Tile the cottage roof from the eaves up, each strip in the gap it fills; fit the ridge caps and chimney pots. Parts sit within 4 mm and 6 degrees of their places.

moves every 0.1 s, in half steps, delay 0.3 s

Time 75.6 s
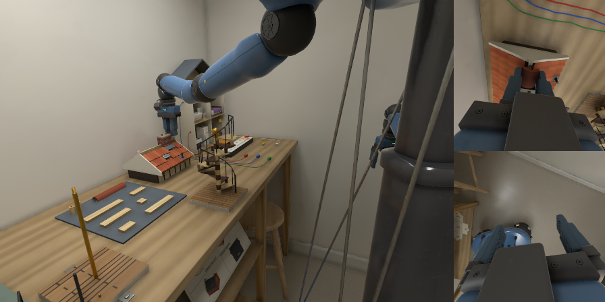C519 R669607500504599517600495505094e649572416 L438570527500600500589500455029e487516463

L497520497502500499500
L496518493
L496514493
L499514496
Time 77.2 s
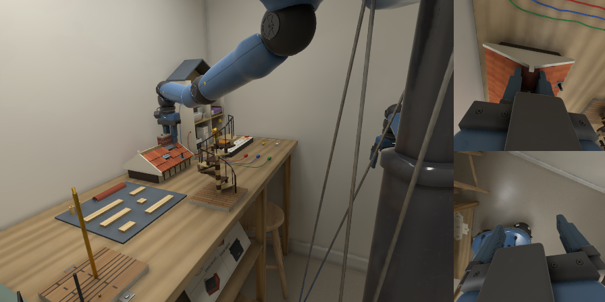C519 R669607500504599517600495505094e649572416 L438578526500600500589500455029e487517462

hold
L500498500
hold
hold
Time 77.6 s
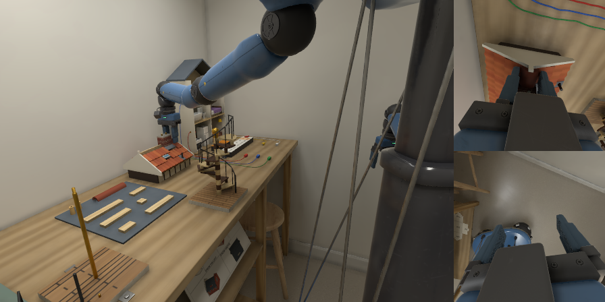C519 R669607500504599517600495505094e649572416 L438578526500600500589500455036e487518462

hold
L500476500
L500448500500500500510
L500422500
L498412494
L482432473
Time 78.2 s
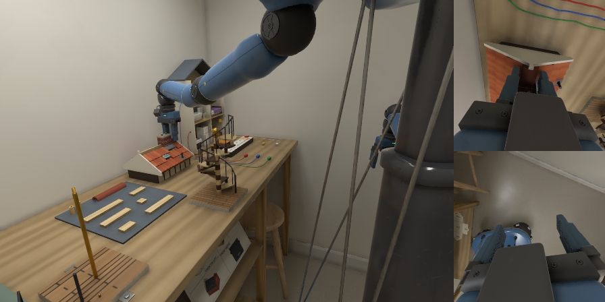C519 R669607500504599517600495505094e649572416 L438575526500600500589500455036e487517462

L465464448501498502500
L451496429
L443518419
L441526416
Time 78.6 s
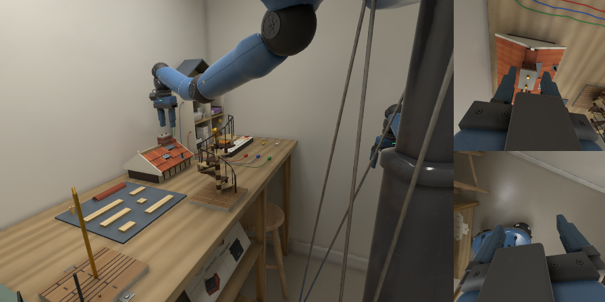C519 R669607500504599517600495505094e649572416 L435559522500600501589501455046e485516462

L444528417498498501500
L445528418
L445528418
L445526418
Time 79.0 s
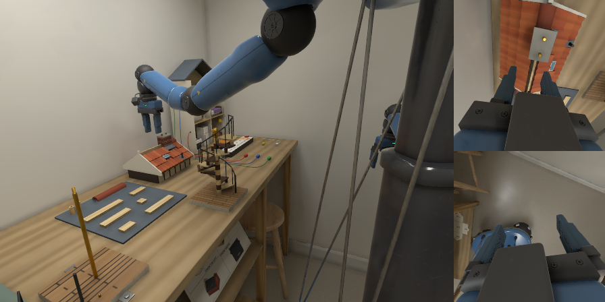C519 R669607500504599517600495505094e649572416 L423563504499600501590501456046e480524452

L447526421499498498500
L456522435
L468516454
L485508476
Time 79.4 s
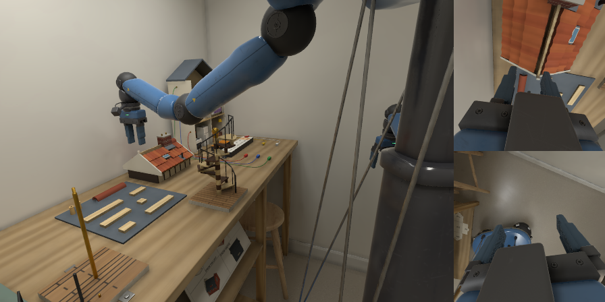C519 R669607500504599517600495505094e649572416 L411569486499600501590501457046e475530442

hold
hold
L500500500
hold
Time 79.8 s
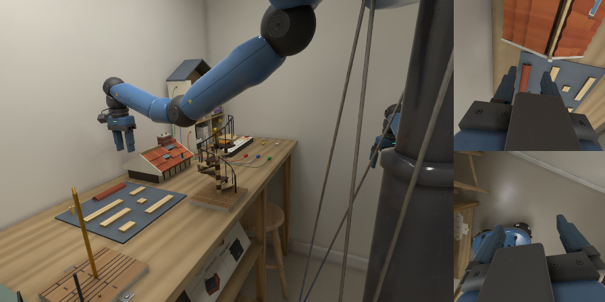C519 R669607500504599517600495505094e649572416 L405572477500600500590500457046e472530436

B497502500
B489506500
B479513500
B470518499
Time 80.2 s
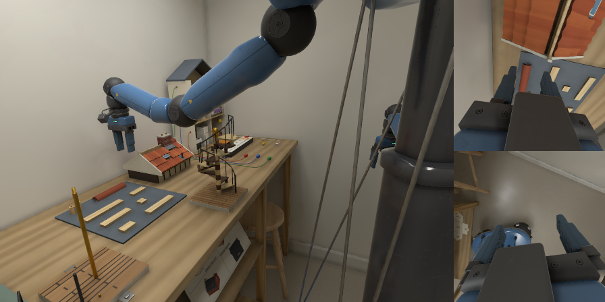C519 R669607500504599517600495505094e649572416 L405572477500600500590500457046e472530436

B465521499
B464521500
B469518500
B479512500
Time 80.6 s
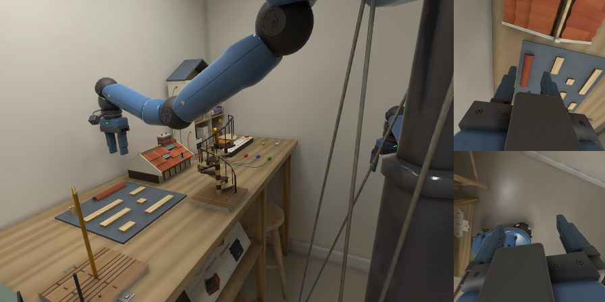C519 R664608490504599516600495505094e645572408 L400572467499600500590500457046e468530428

B491505500
hold
hold
hold
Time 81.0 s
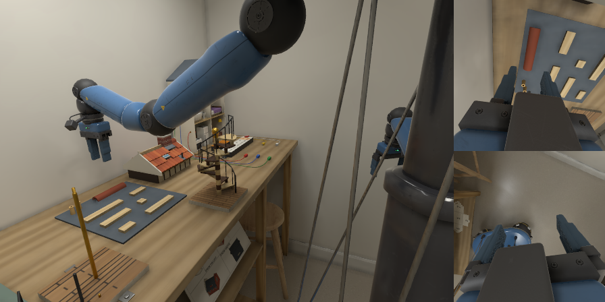C519 R657606476504598517600495505094e637572393 L393572453500600501590500457046e460530413

hold
hold
hold
hold
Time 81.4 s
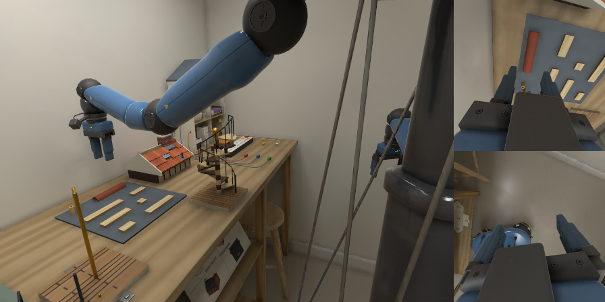C519 R658608478504599516600495505094e637572393 L394572455499600500590500457046e461530414

hold
hold
L502522499
L500550497
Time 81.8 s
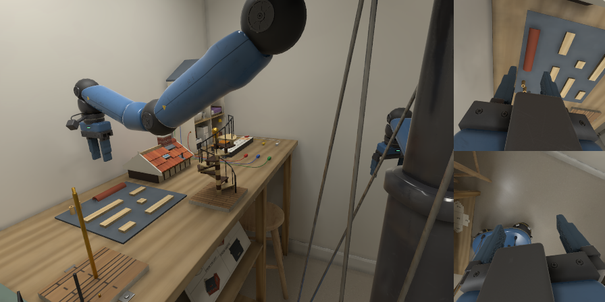C519 R657607477504598517600495505094e637572393 L393572454500600500590500457046e460530413

L500574497
L500582500
L500574500
L500556500
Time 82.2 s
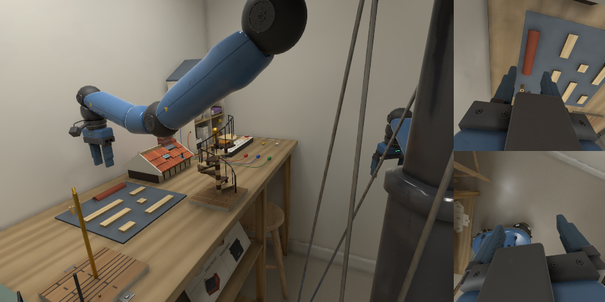C519 R658607477504599517600495505094e637572393 L394579454500600500590500457046e461531413

L502530499
L500508500
hold
L500498500
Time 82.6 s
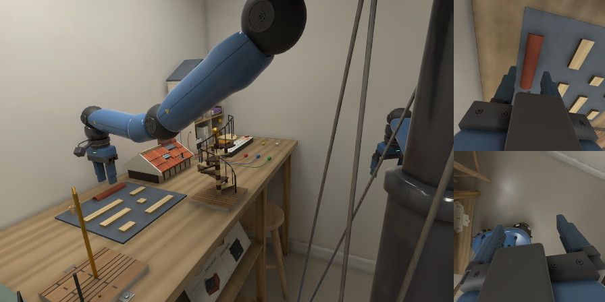C519 R657607477504599517600495505094e637572393 L394594454500600500590500457046e462533412

L502502499
L502520499
L502536499499498498500
L500538500
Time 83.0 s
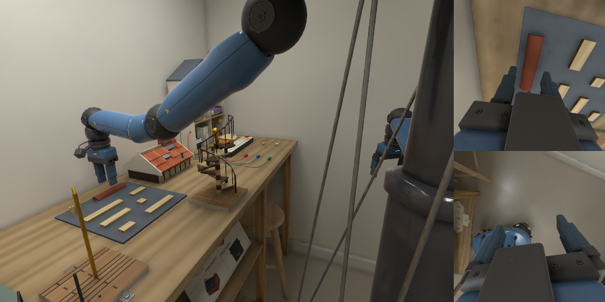C519 R657607477504599517600495505094e637572393 L394595454500600500590500457046e462533412

L501530502
L501518502
L500508500501500502460
L500504500500500500460
